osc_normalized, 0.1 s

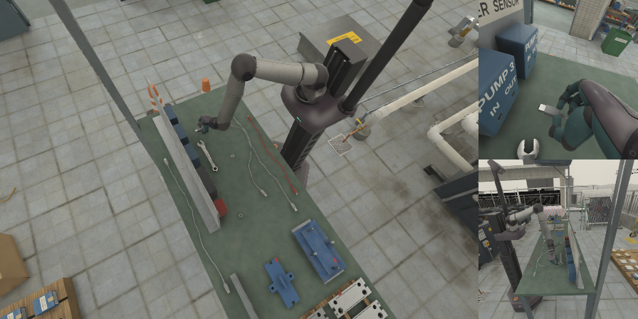R 538 -236 54, 38 -8 -92, -15 -99 2, 4, tips 18 33 106, 19 59 108, 6 45 63, -10 43 55, -22 42 50. Base. Camera 763 498 1227, -25 -36 -90, -87 49 5

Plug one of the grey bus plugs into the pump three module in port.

[0.073, 0.027, -0.012, 0.007, 0.004, 0.022, 1.00, 0.000, 0.000, 0.000, 0.000, 0.000, 0.000, 0.000, 0.000, 0.000, 0.000, 0.000, 0.000, 0.000, 0.000, 0.000, 0.000, 0.000, 0.000]
